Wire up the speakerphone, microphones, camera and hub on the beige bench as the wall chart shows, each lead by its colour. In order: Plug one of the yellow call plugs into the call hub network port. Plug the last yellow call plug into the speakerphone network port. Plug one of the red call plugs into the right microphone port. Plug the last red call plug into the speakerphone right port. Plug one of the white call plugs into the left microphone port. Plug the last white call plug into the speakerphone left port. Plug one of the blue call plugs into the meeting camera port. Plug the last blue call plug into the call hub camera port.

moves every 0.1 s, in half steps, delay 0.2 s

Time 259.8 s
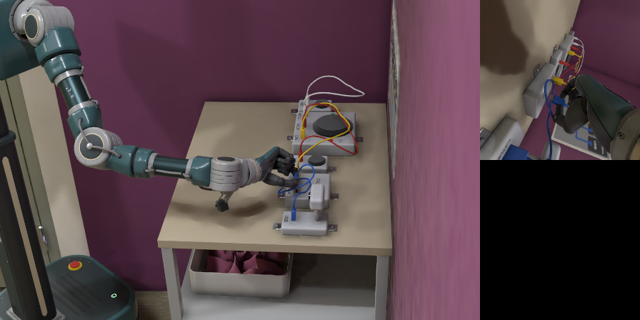C533 R528775657592540499502497600003t517534605i518560609m506545563r490543556l478541551e406748656

R505492502
R501496502
hold
hold
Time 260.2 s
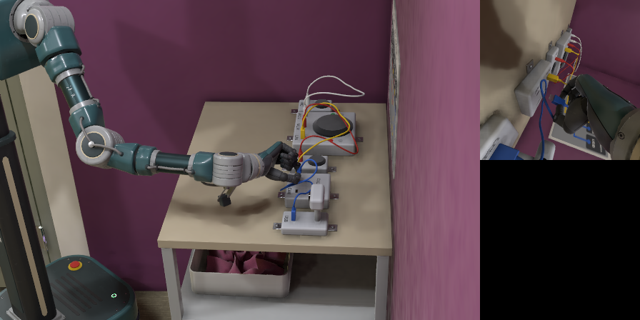C533 R529773658592540499503497600003t517534605i518560609m506545563r490543556l478541551e408747656

hold
R486486503
R474474505
R468468511506506504500
R466470518513512513500
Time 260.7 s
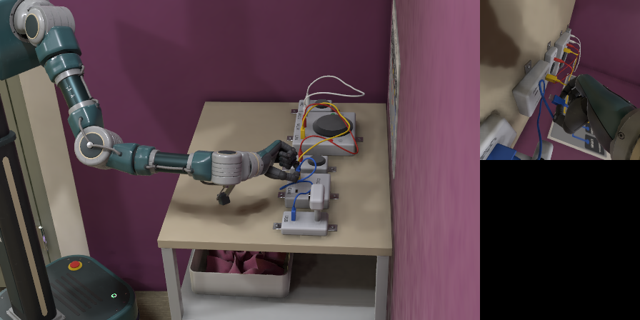C533 R527771658592540499502497600003t517534605i518560609m506545563r490543556l478541551e405747655

R467476533519518523500
R466482543525522529500e465476466
R468490553528526533500e471470466
R470496555531528534500
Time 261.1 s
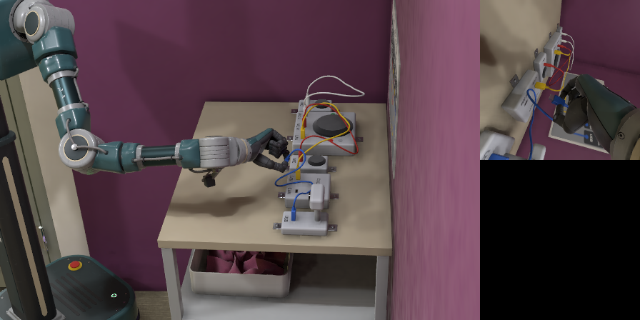C533 R520767664584553494516486598003t517534605i518560609m506545563r490543556l478541551e396745649

R473502558531528534500
R475506557531526534500
R476508559529526534500
R476510559529528536500
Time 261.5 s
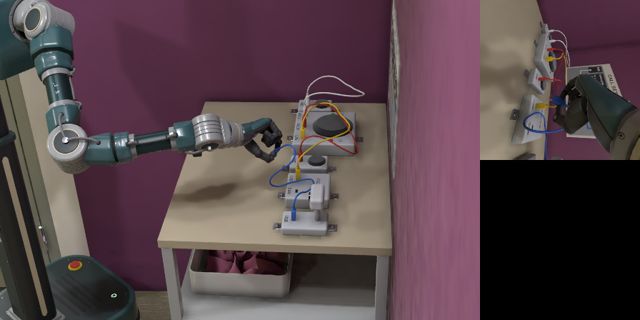C533 R514768675567574492539474588003t517534605i518560609m506545563r490543556l478541551e393739643

R477512561531528534500
R477514561531528534500
R477516561529528536500
R479516560529528536500
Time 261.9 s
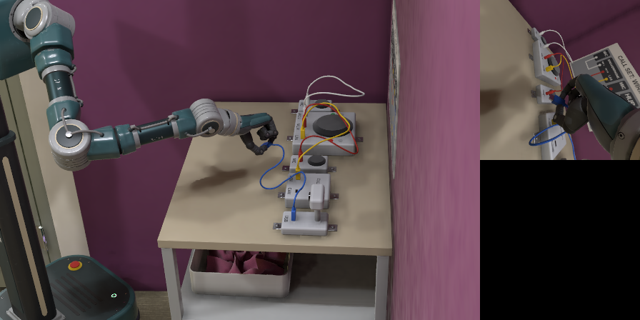C533 R509771686548587497559470575003t517534605i518560609m506545563r490543556l478541551e394736642

R478520558529528536500
R478522558531528534500
R479524556531528534500
R479526556529528534500
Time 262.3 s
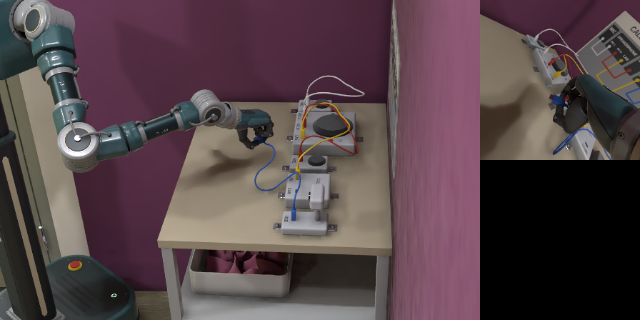C533 R503776700522597511582476552003t517534605i518560609m506545563r490543556l478541551e398742647

R480528553529528534500
R482532551529526534500e514524527
R485532541526524531500
R487530530521520524500
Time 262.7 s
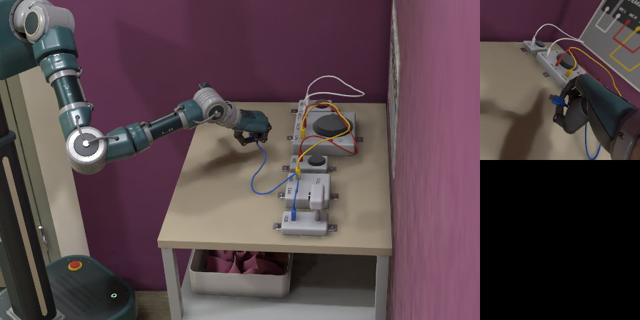C533 R498782711502596529595489531003t517534605i518560609m506545563r490543556l478541551e400748653

R492528520514512516500
R493526511508506510500
R496514506503504503500
R496504501
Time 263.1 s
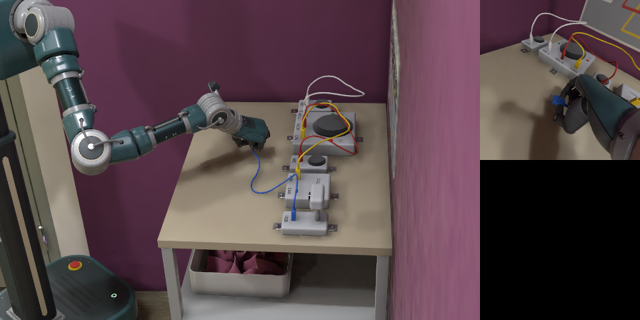C533 R496788716492592539598500521003t517534605i518560609m506545563r490543556l478541551e401752657

R498498501
hold
hold
R495512498t503517491i504480487m500500499l500501500
R494524496502500499500t502513494i503483491
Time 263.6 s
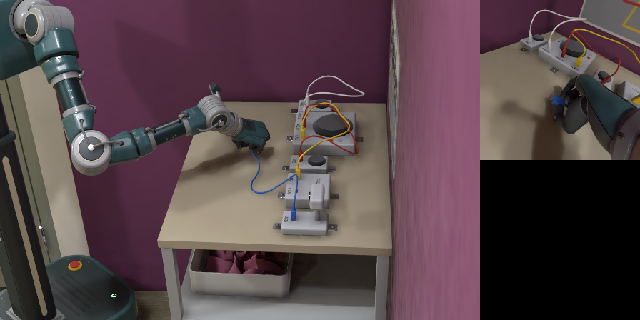C533 R496789716492591540598500519003t517534605i518560609m506545563r490543556l478541551e401752657

R494528496t502511495i503485492
R497522499t502509496i502487493
R498516501t502508496i501488493
R498514501i501489494
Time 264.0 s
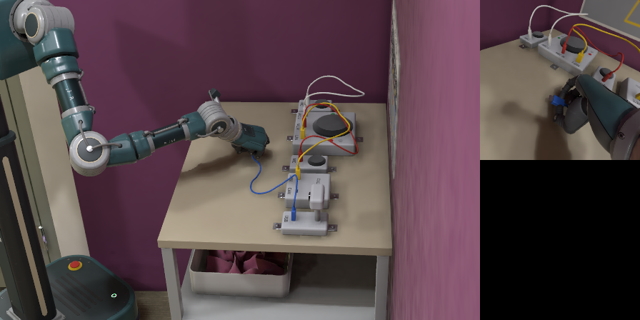C533 R496793716492591541598500520004t517534606i519560609m506545562r490543556l478542551e399753658

R498510501t501507497
R498510501i502490495
Rt501507497i502491496
R498508501
